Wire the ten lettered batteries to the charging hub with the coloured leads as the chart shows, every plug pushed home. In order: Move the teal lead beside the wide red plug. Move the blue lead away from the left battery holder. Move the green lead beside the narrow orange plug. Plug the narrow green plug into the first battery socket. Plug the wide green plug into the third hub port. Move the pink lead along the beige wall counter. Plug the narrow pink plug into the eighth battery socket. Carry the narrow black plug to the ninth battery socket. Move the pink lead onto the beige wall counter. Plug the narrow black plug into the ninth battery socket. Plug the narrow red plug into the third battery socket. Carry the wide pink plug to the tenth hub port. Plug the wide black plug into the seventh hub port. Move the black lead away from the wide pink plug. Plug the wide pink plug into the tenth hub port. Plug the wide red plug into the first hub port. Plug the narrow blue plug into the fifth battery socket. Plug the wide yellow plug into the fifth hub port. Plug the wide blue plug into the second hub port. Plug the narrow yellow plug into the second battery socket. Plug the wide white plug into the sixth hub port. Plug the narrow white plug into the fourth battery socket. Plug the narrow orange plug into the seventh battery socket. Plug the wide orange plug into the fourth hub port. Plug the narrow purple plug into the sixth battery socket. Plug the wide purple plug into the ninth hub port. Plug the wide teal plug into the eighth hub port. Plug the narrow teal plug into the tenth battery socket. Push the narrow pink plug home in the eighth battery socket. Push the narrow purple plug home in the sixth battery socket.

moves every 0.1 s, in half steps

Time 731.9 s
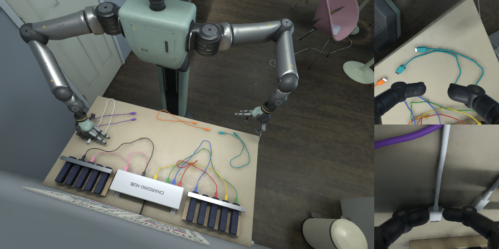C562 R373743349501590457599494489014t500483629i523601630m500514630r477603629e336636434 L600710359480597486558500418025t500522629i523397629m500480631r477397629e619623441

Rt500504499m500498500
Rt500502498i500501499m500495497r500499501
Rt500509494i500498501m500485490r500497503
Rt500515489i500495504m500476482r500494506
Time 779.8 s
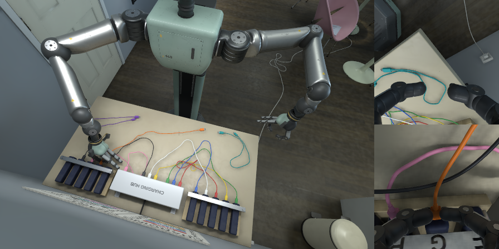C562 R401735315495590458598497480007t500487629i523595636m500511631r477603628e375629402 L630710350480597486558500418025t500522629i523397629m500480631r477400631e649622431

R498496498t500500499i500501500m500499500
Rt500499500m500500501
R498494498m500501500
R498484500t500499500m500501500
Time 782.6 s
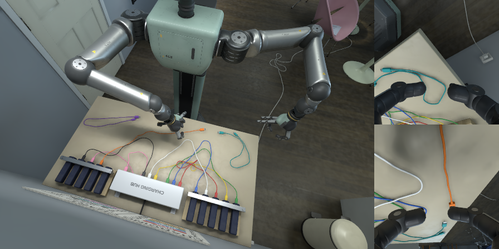C562 R512723360542590509492494599025t500478629i523603629m500521631r477603629e416623367 L630710350480597486558500418025t500522629i523397629m500480631r477400631e649622431

R604526544500464500500
R597530541500476500500
R580532535500488500500e590526483
R553532526
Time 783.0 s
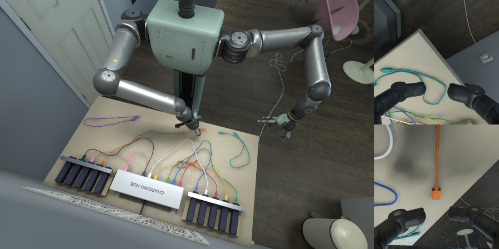C562 R533730368539591517472493596025t500478629i523603629m500521631r477603629e438629361 L630710350480597486558500418025t500522629i523397629m500480631r477400631e649622431

R528532516
R509518505
hold
hold
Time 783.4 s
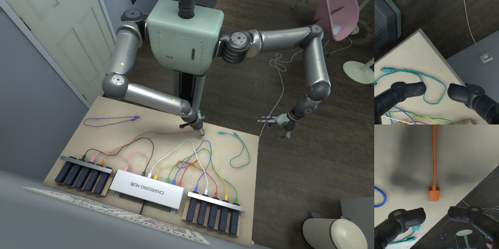C562 R537734370539590517472493596025t500478629i523603629m500521631r477603629e442632360 L630710350480597486558500418025t500522629i523397629m500480631r477400631e649622431

hold
R499512504
R501526504500498500500
R501532504
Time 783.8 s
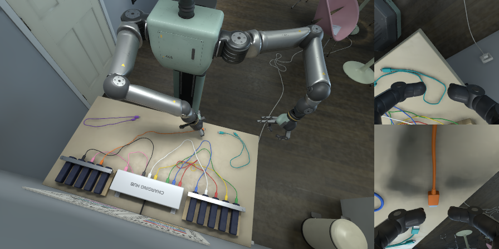C562 R538737370539590518472493596025t500478629i523603629m500521631r477603629e443634360 L630710350480597486558500418025t500522629i523397629m500480631r477400631e649622431

R500532502498498500500
R498524502
R500512502
R499506504
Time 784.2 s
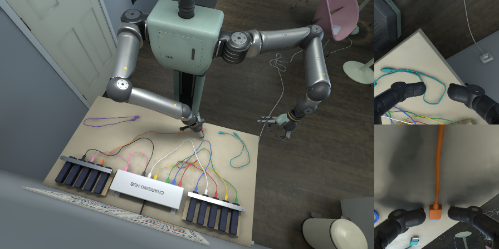C562 R538742370539591517471494595025t500478629i523603629m500521631r477603629e445638361 L630710350480597486558500418025t500522629i523397629m500480631r477400631e649622431

hold
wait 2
Rt500504500m500496500
Rt500505500m500494500
hold
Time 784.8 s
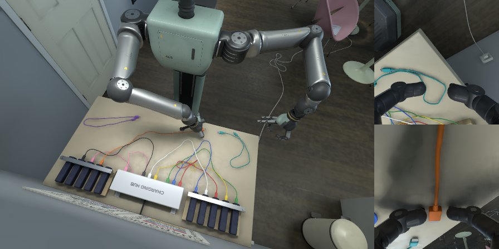C562 R538743370539591517471494595020t500480629i523603629m500518631r477603629e445638361 L630710350480597486558500418025t500522629i523397629m500480631r477400631e649622431

Rt500504500m500494500
Rt500503500m500494500
Rt500503500m500494500
Rt500501498m500495497
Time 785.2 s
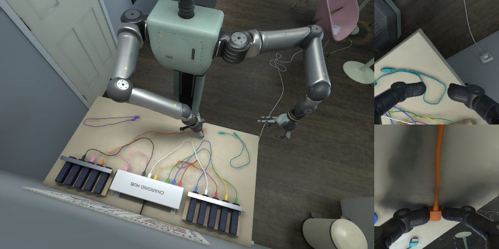C562 R538743370539591517471494595012t500483630i523603629m500513632r477603629e445638361 L630710350480597486558500418025t500522629i523397629m500480631r477400631e649622431

Rt500508494i500495504m500485489r500496504
Rt500515489i500494505m500476481r500494505
Rt500517488i500494505m500475481r500494505
R500498502t500518488i500494505m500474481r500494505
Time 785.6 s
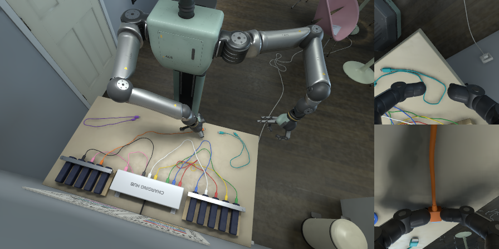C562 R538743370539591517471494595010t500484629i523598633m500512630r477598633e445638361 L630710350480597486558500418025t500522629i523397629m500480631r477400631e649622431

Ri500494505r500494505
Ri500493505r500493505
Ri500493504r500493505
Ri500493504m500473480
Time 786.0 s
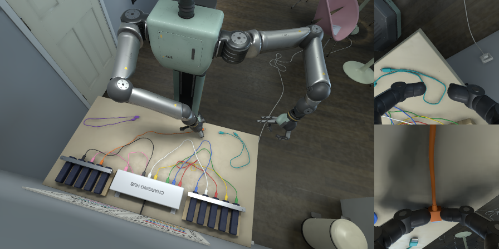C562 R538743371539591518471494595010t500484629i523592638m500512630r477590639e445638361 L630710350480597486558500418025t500522629i523397629m500480631r477400631e649622431

Ri500493504r500495503
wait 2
Ri500493504r500497501
hold
Rr500497501
Ri500493504r500495502
hold
Rr500496502
R498498500
R498496500
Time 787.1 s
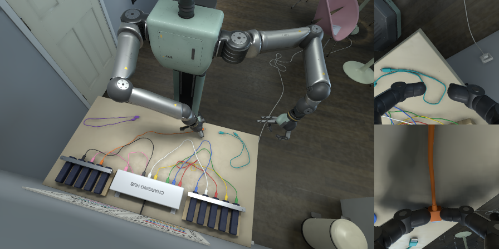C562 R538743371539591518471494595010t500484629i523590638m500511631r477579645e445638361 L630710350480597486558500418025t500522629i523397629m500480631r477400631e649622431

R500496498
R500496498
R498496500
R498496500
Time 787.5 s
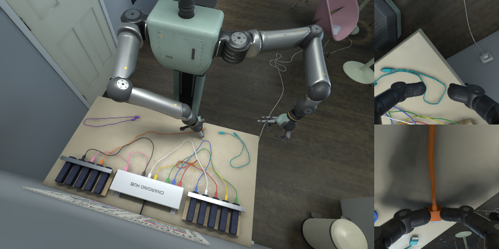C562 R538742371539591518471494595010t500484629i523589639m500511631r477578645e444638361 L630710350480597486558500418025t500522629i523397629m500480631r477400631e649622431

Ri500493504
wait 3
Ri500511492r500512493
Ri500516488r500517490
Ri500516488r500517490
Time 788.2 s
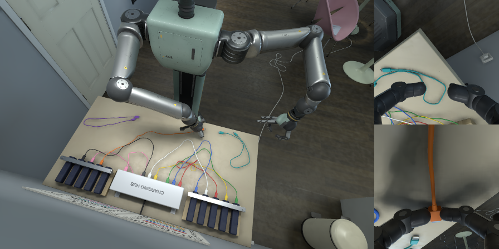C562 R538742370539591517471494596010t500484629i523596634m500511631r477586641e444637361 L630710350480597486558500418025t500522629i523397629m500480631r477400631e649622431

R499498504i500512490r500516489
Ri500503497r500511491
Ri500499501
Ri500497502
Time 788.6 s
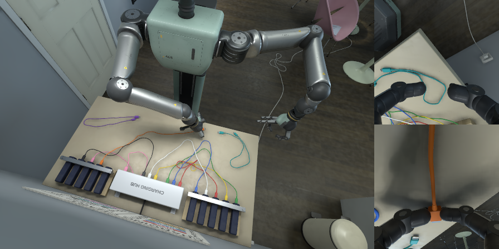C562 R538742370539591517471494595010t500484629i523605626m500511631r477601631e444637361 L630710350480597486558500418025t500522629i523397629m500480631r477400631e649622431

Rr500505495
hold
hold
R484496500
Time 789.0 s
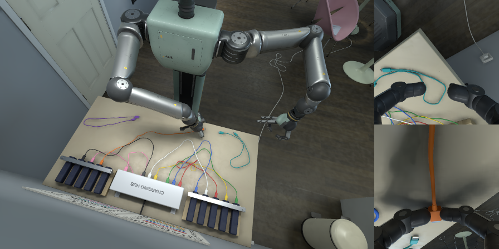C562 R538742370539591517471494595010t500484629i523603628m500511631r477602630e445637361 L630710350480597486558500418025t500522629i523397629m500480631r477400631e649622431

R468492497
R460478496
R462462496
R476452498
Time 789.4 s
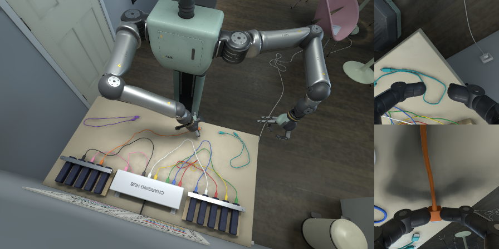C562 R530737369539591517471494595010t500484629i523602628m500511631r477602629e437633361 L630710350480597486558500418025t500522629i523397629m500480631r477400631e649622431

R490452500e490464498
R498458502e496470497
R500468502e498478500
Re500492500
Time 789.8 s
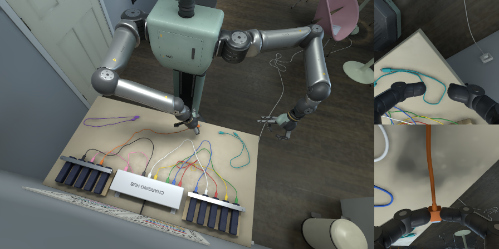C562 R529728369539591517471494595010t500484629i523602628m500511631r477602629e435627361 L630710350480597486558500418025t500522629i523397629m500480631r477400631e649622431

R498494502
hold
hold
R500500502
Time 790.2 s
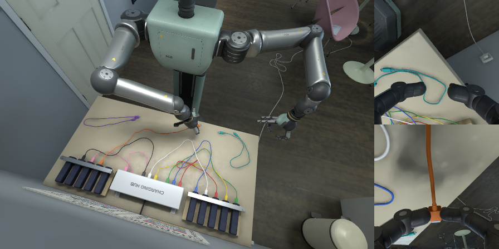C562 R529728369539591517471494595010t500484629i523602628m500511631r477602629e434626361 L630710350480597486558500418025t500522629i523397629m500480631r477400631e649622431

R500502500500504500500
R506512489500526498500
R506518477500550498500
R489502468500562500500
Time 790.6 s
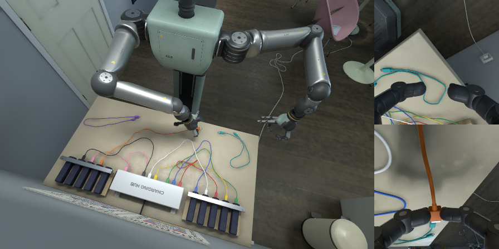C562 R530731365542590508496493600010t500484629i523602628m500511631r477602629e433631362 L630710350480597486558500418025t500522629i523397629m500480631r477400631e649622431

R468482461500568500500e456502509
R454472456498570500500e452492511
R452470454498570500500e458488508
R451472450498570500500e469490507
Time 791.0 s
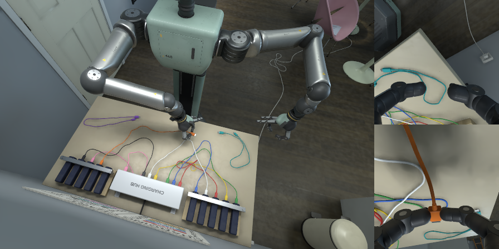C562 R521725354540590485547494588010t500484629i523602628m500511631r477602629e423630364 L630710350480597486558500418025t500522629i523397629m500480631r477400631e649621431

R450472446498570500500e479486505
R444476441500570498500e481484503
R441480438500570498500
R439480434498568500500
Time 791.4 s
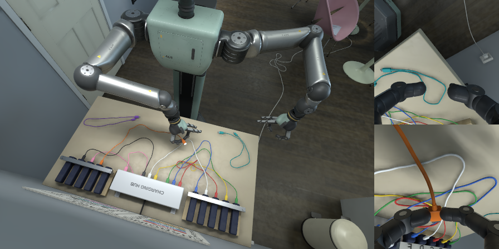C562 R508720340528590467585493552010t500484629i523602628m500511631r477603629e418627366 L630710350480597486558500418025t500522629i523397629m500480631r477400631e649622431

R438482428500568500500
R441488424500562500500
R444490418500556500500e515488492
R447494421500548502500
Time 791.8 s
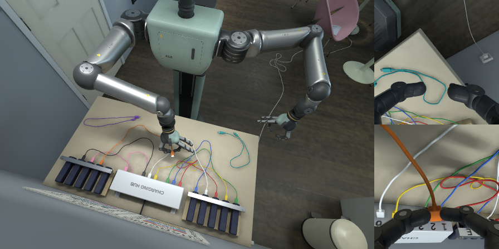C562 R495718322510591459599493510010t500484629i523602628m500511631r477603629e419625366 L630710350480597486558500418025t500522629i523397629m500480631r477400631e649622431

R453500426498540502500
R465516440498528500500
R477532452500518502500
R483552453503520505500
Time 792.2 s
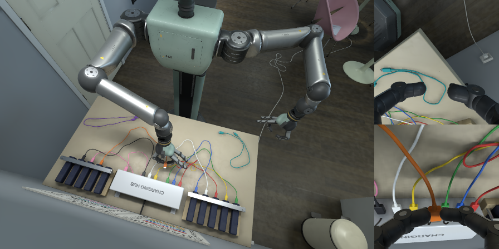C562 R488724309500591458599495489010t500484629i523602628m500511631r477603629e422628364 L630710350480597486558500418025t500522629i523397629m500480631r477400631e649622431

R484564447503524505500
R488556458502518502500
R490538472500510500500
R494516489
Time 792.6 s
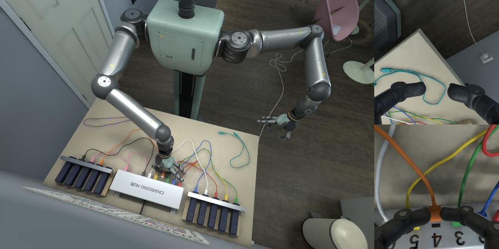C562 R485735300494592461597497477010t500484629i523602628m500511631r477603629e430636363 L630710349480597486558500418025t500522629i523397629m500480631r477400631e649622431

hold
R498498502
hold
R500498500
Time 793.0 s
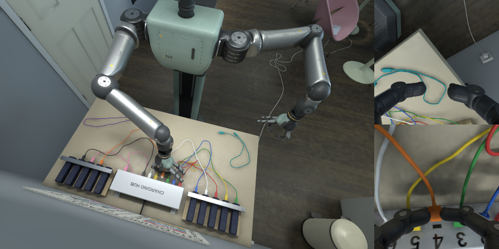C562 R485735300494592460597496477010t500484629i523602628m500511631r477603629e430637363 L630710350480597486558500418025t500522629i523397629m500480631r477400631e649622431

R499498494502500502500
R498498488501502504500
R496498485501502504500
R494498487e517494497
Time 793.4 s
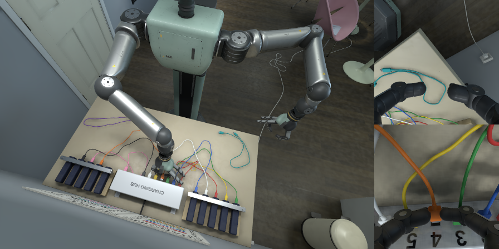C562 R485735297492592462597499477010t500484629i523602628m500511631r477603629e433637362 L630710350480597486558500418025t500522629i523397629m500480631r477400631e649622431

R494498489
R496498489
R494498487500498500500
R491498480
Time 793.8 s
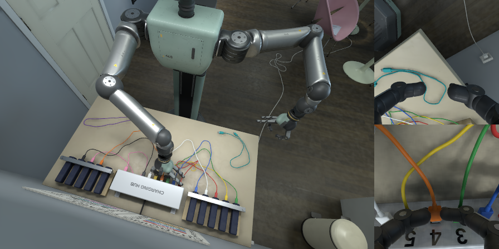C562 R484735296492592462598499478010t500484629i523603628m500511631r477603629e435636362 L630710350480597486558500418025t500522629i523397629m500480631r477400631e649622431

R490496474498498500500
R489496468
R489496466
hold
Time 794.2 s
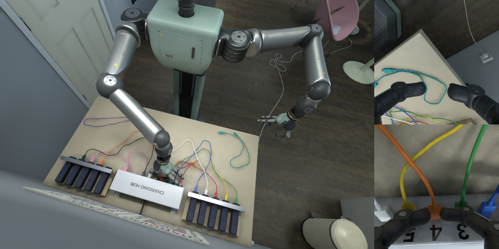C562 R483734293493592462598499480010t500484629i523603628m500511630r477603628e435636362 L630710350480597486558500418025t500522629i523397629m500480631r477400631e649622431

R493500481r500505495
R495500483r500505495
R496500487
R496500489
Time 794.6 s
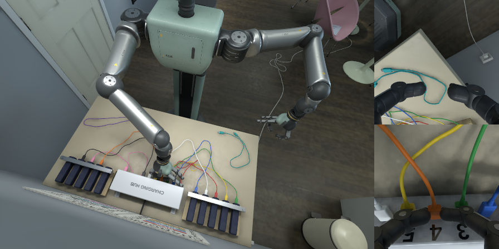C562 R483734293493592461598499480010t500484629i523603628m500511630r477607625e435636362 L630710350480597486558500418025t500522629i523397629m500480631r477400631e649622431

Rr500499501
Rr500499501
hold
Rr500499501
R497500491t500501500i500499502m500488493r500496504
R497500493t500497500m500507500r500495505
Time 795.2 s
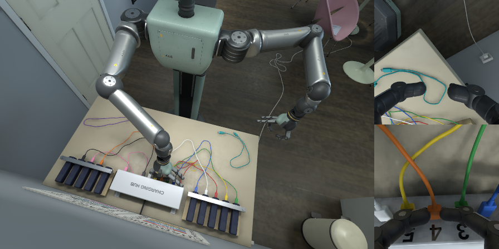C562 R483734293493592461598499479010t500483629i523604628m500511630r477607625e435636362 L630710350480597486558500418025t500522629i523397629m500480631r477400631e649622431

R498500498t500493501m500512500r500494506
R496500499t500493501m500515501
R496498501t500493501m500509501
R496488501m500506501r500496503
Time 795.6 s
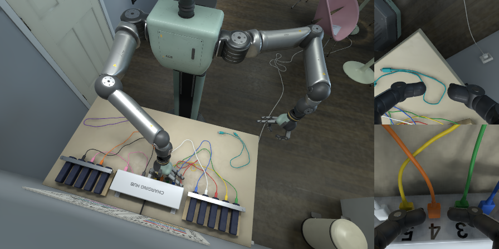C562 R484734293493592461598499480026t500477629i523603629m500520629r477605627e434636362 L630710350480597486558500418025t500522629i523397629m500480631r477400631e649622431

R498472502t500496500
R497452504t500500499r500497503
R497438508t500502500i500500499m500498501r500498501
R492438515500502498500m500497500
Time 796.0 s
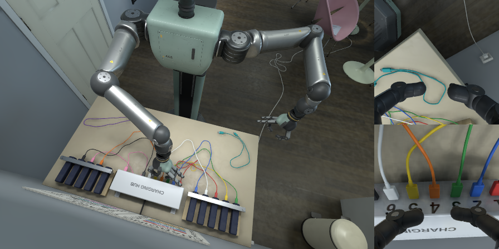C562 R483724294493592461598499480029t500476629i523601631m500523631r477599632e432631362 L630710350480597486558500418025t500522629i523397629m500480631r477400631e649622431

R483452530500496498500i500501499r500502498e467464507
R463474559500476500500i500504496m500498500r500504497
R444496588500456500500t500501500i500504496
R436506599500442498500
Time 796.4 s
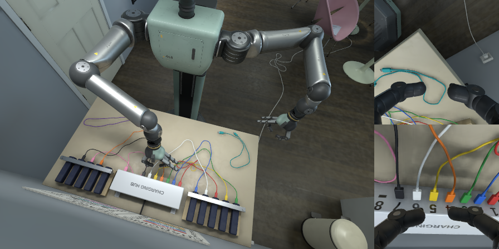C562 R475719308502592460600499503026t500477629i523600632m500521631r477603629e415625367 L630710350480597486558500418025t500522629i523397629m500480631r477400631e649622431

R436506599500434498500i500504496
R441506596500428498500i500504496e381494579
R446504589500426498500i500504496e396494583
R451502581503428496500e412494584
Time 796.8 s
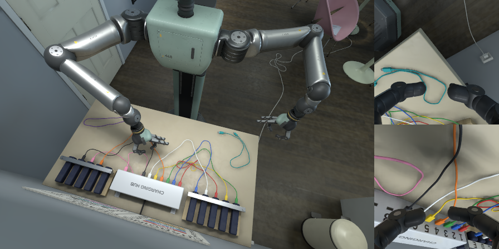C562 R463720328523591467585498553025t500478629i523600632m500521631r477603629e389623385 L630710350480597486558500418025t500522629i523397629m500480631r477400631e649621431

R451504579503428496500e429496578
R449502579502428498500e442496572
R448502577502430498500e456492562
R449504579502430498500e465488553
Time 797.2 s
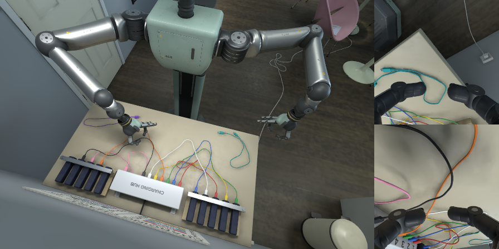C562 R452721346538591485545496589025t500478629i523599632m500521631r477603629e376622401 L630710350480597486558500418025t500522629i523397629m500480631r477400631e649622431

R447506581502428498500e473486544
R447508583502428498500e480488535
R444510586502428498500e483502534
R441518592504432501500e485514530
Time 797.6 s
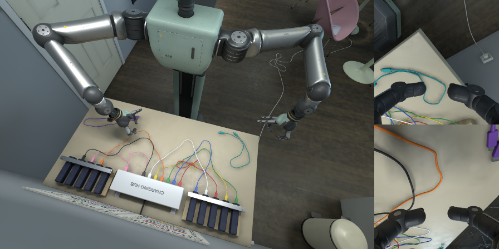C562 R441723365542591508493495600025t500478629i523599632m500521631r477603629e371620410 L630710350480597486558500418025t500522629i523397629m500480631r477400631e649621431

R439526594504438501500e481522533
R444532588502454500500
R454536578502470500500e484526538
R467538554502484500500e492530527
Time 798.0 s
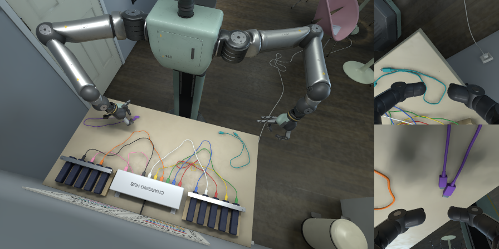C562 R430730383538590521463494593025t500478629i523599632m500521631r477603629e367625419 L630710350480597486558500418025t500522629i523397629m500480631r477400631e649622431

R481536529e496526514
R492522511
hold
hold
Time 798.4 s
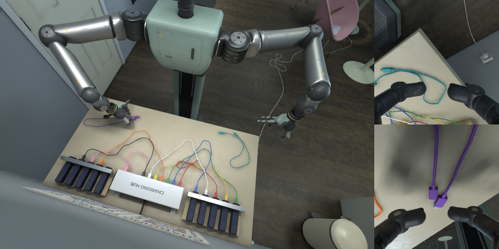C562 R429734385537590522462493592025t500478629i523599632m500521631r477603629e366629421 L630710350480597486558500418025t500522629i523397629m500480631r477400631e649622431

hold
R500512502498502500500t500501500i500503497m500498500
R502526502m500499500
R501534504t500505498i500502498m500492496r500499501
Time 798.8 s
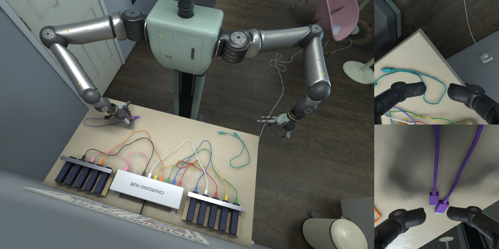C562 R429738385537590521463494593023t500478629i523599633m500519631r477603629e366630421 L630710350480597486558500418025t500522629i523397629m500480631r477400631e649622431

R502534502t500501500i500504497m500499500r500500499
R500526502500502502500t500501500m500498500
R500516502t500506497i500502498m500491496r500499501
Rt500500501i500502498m500500501r500502498
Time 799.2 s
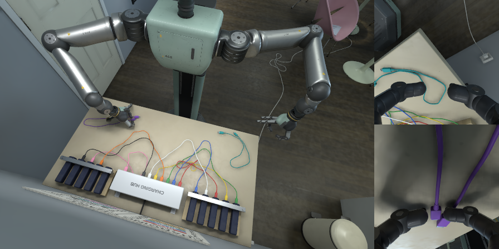C562 R429743385537591521464494593014t500482628i523601630m500513628r477599632e367633419 L630710350480597486558500418025t500522629i523397629m500480631r477400631e649622431

Rt500502499i500501499m500497499
Rt500499502m500505503
Rt500499501i500501499r500504496
Rt500501501m500500502r500503497
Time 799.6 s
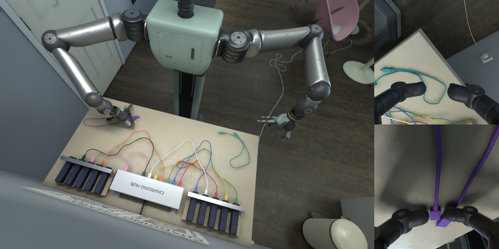C562 R429743385537591521464494593016t500482629i523602629m500516630r477600632e367633419 L630710350480597486558500418025t500522629i523397629m500480631r477400631e649622431

Rt500504500m500496501
Rt500506500m500495500
Rm500495500
Rt500502500m500494500
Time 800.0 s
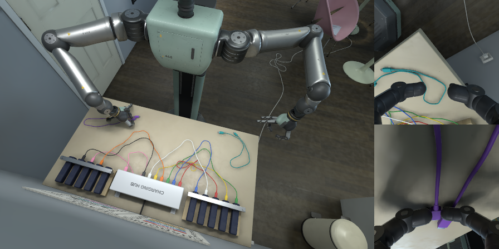C562 R429743385537591521464494593009t500486629i523603629m500512631r477599632e367633419 L630710350480597486558500418025t500522629i523397629m500480631r477400631e649622431

Rt500505496i500497502m500489494r500502498
Rt500513491i500494505m500479485r500499500
Rt500519487i500494505m500472477r500496503
Ri500494505r500495504
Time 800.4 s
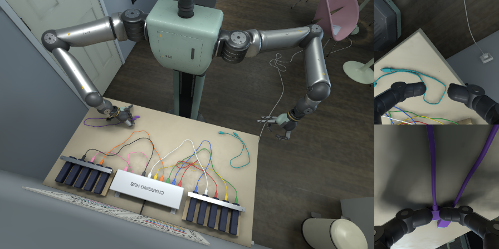C562 R429743385537591521464494593007t500486629i523600632m500511631r477594637e367633419 L630710350480597486558500418025t500522629i523397629m500480631r477400631e649622431

Ri500494505r500496503
Ri500494505r500498502
Ri500494505m500472478r500498501
hold
hold
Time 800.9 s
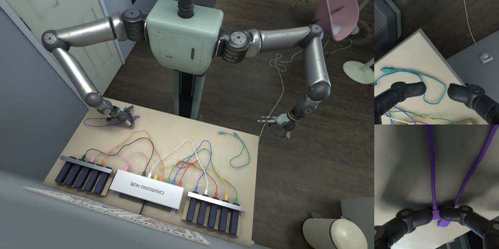C562 R429743385537591521464493593007t500486630i523598633m500511631r477587641e367633419 L630710350480597486558500418025t500522629i523397629m500480631r477400631e649622431

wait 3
Rt500519486i500494505r500503498
hold
hold
Ri500492506
hold
R502500502
hold
R502498500
